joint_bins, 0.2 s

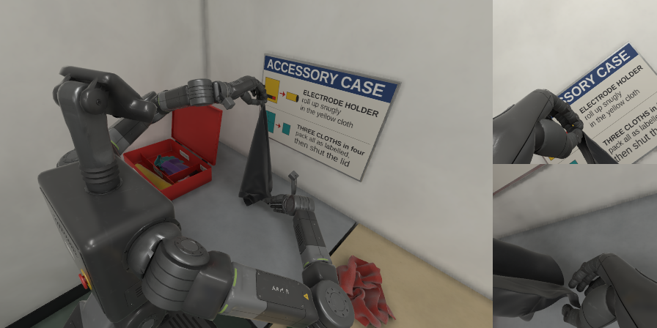R joints 57 45 -61 98 78 -46 78, 531 -79 909, -14 86 -49, 90 -9 -42, 27, tips 15 27 123, 21 68 125, 4 71 125, -13 69 122, -28 71 110. L joints 105 27 -67 111 32 -80 66, 542 12 1291, 72 -17 -67, -65 16 -74, 0, tips 15 -46 121, 21 -56 125, 4 -56 124, -13 -53 122, -27 -55 109. Torso joints 275. Base. Camera -92 -469 1559, 64 54 -55, 67 -74 5

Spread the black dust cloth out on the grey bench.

128 128 128 128 128 128 128 76 127 122 130 128 131 129 128 130 129 128 128 128 128 128 128 128 128 128 128 128 128 128 0 128 128 128 128 128 128 128 128 128 128 128 128 128 128 128 128 128 128 128
